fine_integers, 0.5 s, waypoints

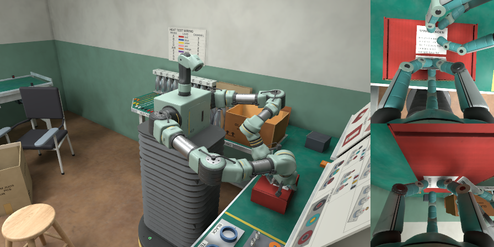R 582 16 90, -2 62 -79, -88 36 30, 22, tips 0 -18 146, 16 10 147, -17 10 147. L 504 29 97, 54 -2 -84, 47 -82 32, 2, tips 0 8 146, 7 -4 145, -9 -6 146. Base. Camera 756 -1010 801, -53 74 -41, 81 59 1
58169,1567,9037,-13930,23075,8121,2157,0,-1771,14576,1600,1018,14665,-1699,994,14652,50424,2873,9714,27227,8462,7872,225,0,829,14624,743,-373,14464,-878,-623,14565,0,0,0

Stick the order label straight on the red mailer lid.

58106,1572,8483,-13957,23139,8148,2880,0,-2626,14883,1946,892,14707,-1739,1000,14642,50469,2890,9724,27233,8466,7864,2571,0,1941,14622,1603,-867,14554,-2184,-1209,14599,0,4,-1
